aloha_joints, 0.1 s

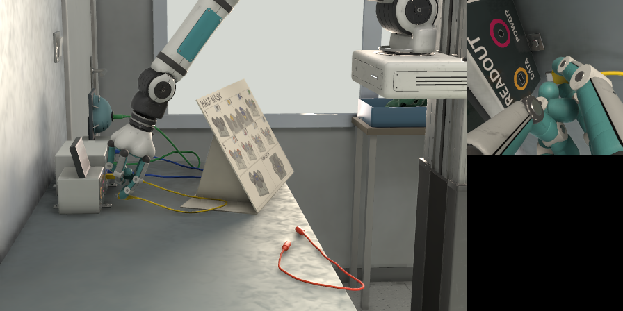R joints -10 62 81 -15 16 -86, 751 108 57, 38 -1 -93, -32 94 -14, 27, tips 0 32 91, 24 -7 153, 13 19 153, 9 -6 126, 18 4 107. Torso joints 850. Base. Camera 616 1827 515, -8 -97 -22, -100 8 1
[-0.179, 1.076, 1.418, -0.267, 0.275, -1.502, 0.17, 0.000, 0.032, 0.091, 0.024, -0.007, 0.153, 0.013, 0.019, 0.153, 0.009, -0.006, 0.126, 0.018, 0.004, 0.107, 0.850, 0.000, 0.000, 0.000]

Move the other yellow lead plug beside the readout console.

[-0.181, 1.089, 1.442, -0.268, 0.243, -1.490, 0.17, 0.000, 0.028, 0.100, 0.017, 0.000, 0.150, 0.013, 0.011, 0.150, 0.010, -0.015, 0.117, 0.022, 0.007, 0.097, 0.850, 0.000, 0.000, 0.000]
